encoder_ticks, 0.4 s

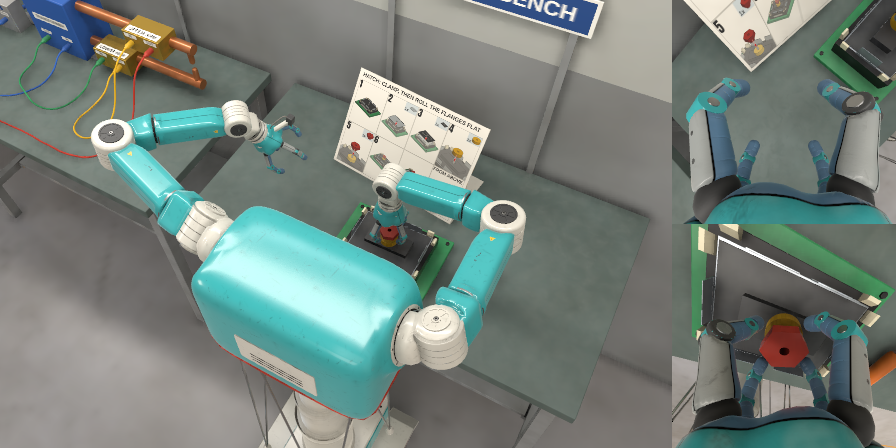R joints 84 22 -81 96 83 -83 -158, 389 -1 109, 2 -1 -100, -38 -92 0, 61, tips 0 -37 123, 37 0 123, 0 37 123, -37 0 123. L joints 40 94 -40 128 -91 51 -46, 425 323 217, 44 -35 -83, -15 -94 31, 94, tips 0 53 124, 54 0 123, 0 -54 123, -54 0 123. Torso joints 511. Base. Camera -478 -401 1522, 48 31 -82, 50 -87 -4
3001,2301,1131,3135,2995,1109,252,61,0,-37,123,37,0,123,0,37,123,-37,0,123,2507,3116,1598,3501,1012,2629,1525,94,0,53,124,54,0,123,0,-54,123,-54,0,123,511,0,0,2048

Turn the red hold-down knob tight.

3000,2301,1132,3136,2995,1107,263,40,0,-29,123,29,0,123,0,29,123,-29,0,123,2507,3116,1598,3501,1012,2629,1525,94,0,53,124,54,0,123,0,-54,123,-54,0,123,511,0,0,2048
